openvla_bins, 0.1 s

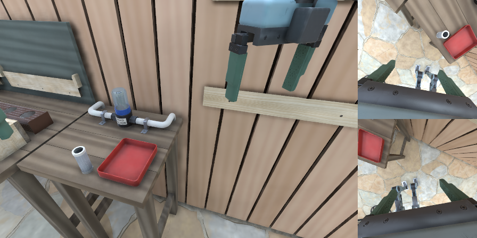R 141 -53 281, 0 82 58, 95 -18 26, 110. L -341 30 254, 0 82 57, 95 -19 27, 110. Base. Camera 1182, 0 -82 -57

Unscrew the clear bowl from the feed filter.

128 128 128 128 128 128 255 128 128 128 128 128 128 255 139 142 123
